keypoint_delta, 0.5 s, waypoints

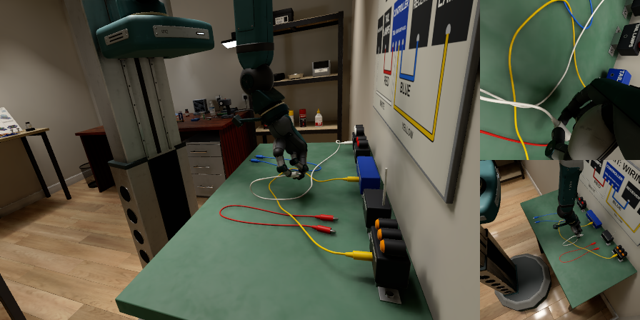R 88 235 497, -12 74 -67, 76 50 42, 0, tips 18 37 104, 18 58 107, 6 46 62. Base. Camera 298, -4 33 94, 99 12 0

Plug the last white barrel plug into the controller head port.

R574516561554493489540498500t502515491i504484489m500500500 B500500500
